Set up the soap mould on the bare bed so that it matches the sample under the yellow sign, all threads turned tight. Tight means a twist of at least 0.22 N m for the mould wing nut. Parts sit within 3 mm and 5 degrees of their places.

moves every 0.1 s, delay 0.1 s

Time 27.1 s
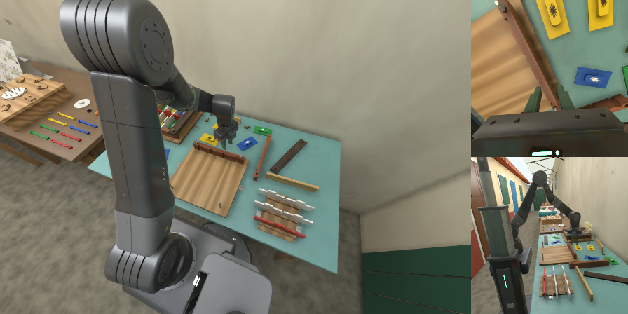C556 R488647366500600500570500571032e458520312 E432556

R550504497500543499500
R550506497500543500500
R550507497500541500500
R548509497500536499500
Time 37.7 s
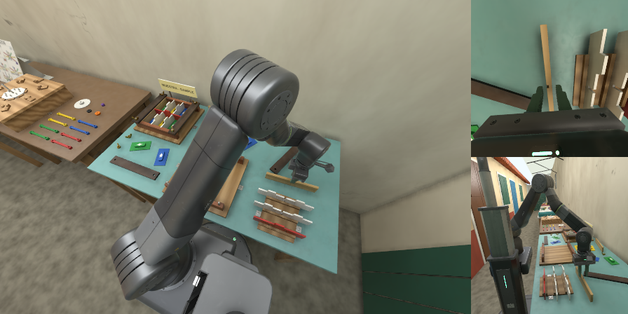C556 R560658328499600500469500405025e501532300 E432556

R498500500
hold
hold
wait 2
R499505499
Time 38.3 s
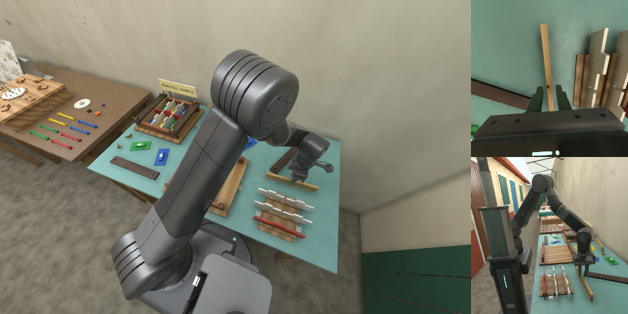C556 R559658328500600500469500405025e501532300 E432556

R499512499
R499517500
R499518500
R499513500
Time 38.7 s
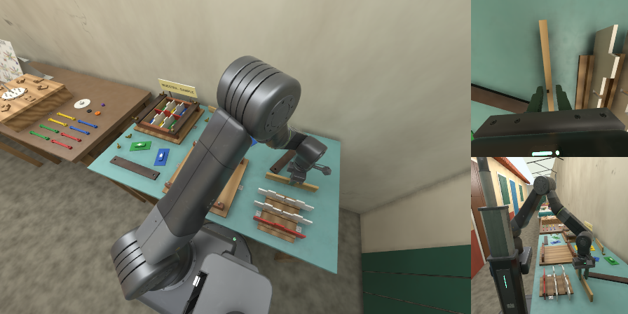C556 R560664328500600500469500405025e503535302 E432556

R499507499500500500475
hold
hold
hold
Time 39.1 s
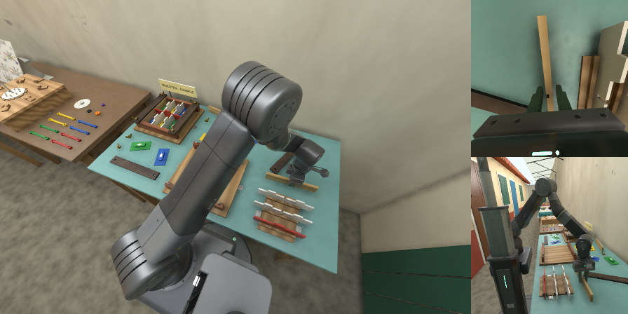C556 R560667328499600500469500405017e505537303 E432556

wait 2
R498498500
R497491500500499499500
R492483500500497499500
R478477500500490500500
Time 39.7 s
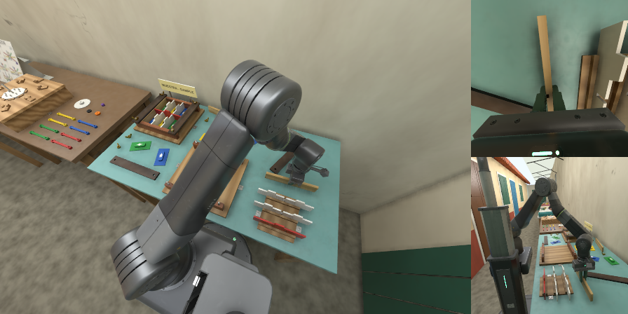C556 R559666328500600500469500405011e504536303 E432556

R463475499500483501500
R452474500500476500500
R445475501500469500500
R441476500500464501500
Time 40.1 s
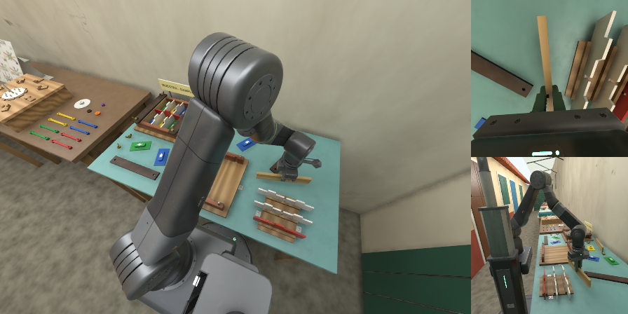C556 R545655328500600500493500400011e492525300 E432556

R441476500500462501500
R441477500500462500500
R441478501500461500500
R440479501499462501500
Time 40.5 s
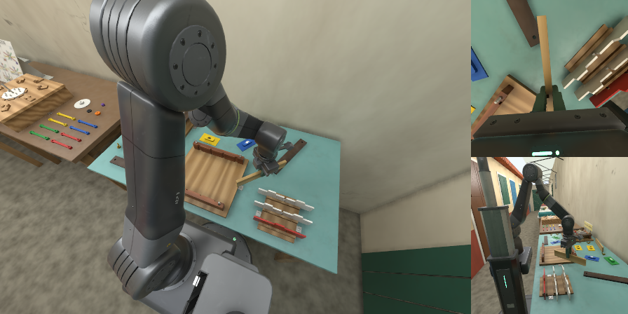C556 R520645328500600500548500412011e474513294 E432556

R440482500499465501500
R443492500500470501500
R450504500500476501500
R468517501500485501500
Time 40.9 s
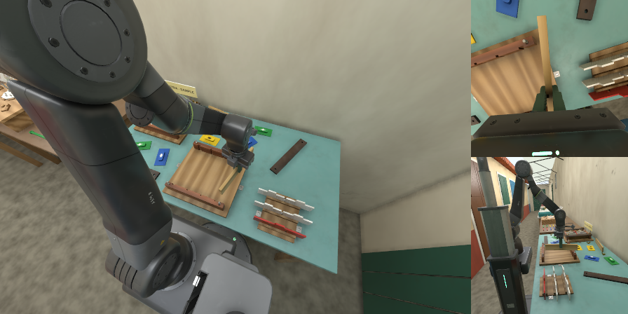C556 R494638328500600500586500449011e457506286 E432556

R485526501500492501500
R495523500
R498515499500499500500
R499508499
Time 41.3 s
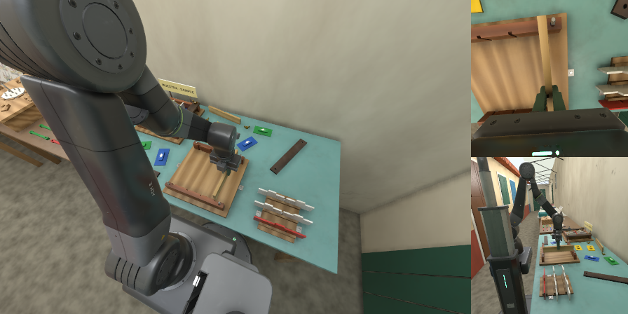C556 R485647329499600499593500463011e456508293 E432556

R500504499
hold
hold
hold
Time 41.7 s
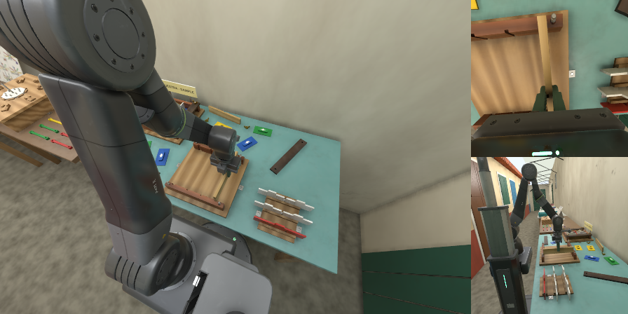C556 R486650328500600499593500463011e457510295 E432556

R499500500
R499501500501499500500
R499505500
R499507499
R499506499
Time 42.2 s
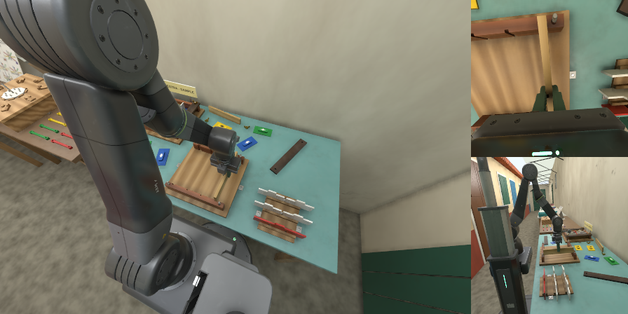C556 R485651329499600500593501464011e457510296 E432556

R499504499
hold
hold
hold
R499508499
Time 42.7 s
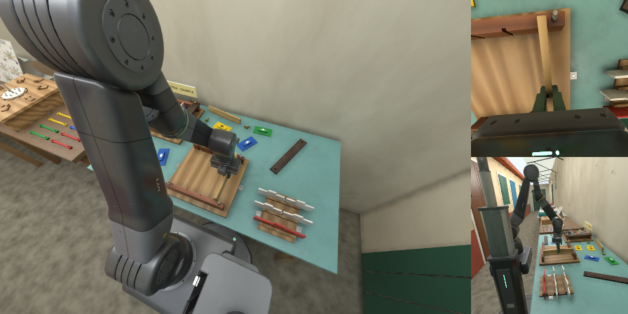C556 R485653329499600500593501464011e458511298 E432556

R499516499
R500519500
R500517499
R499512499
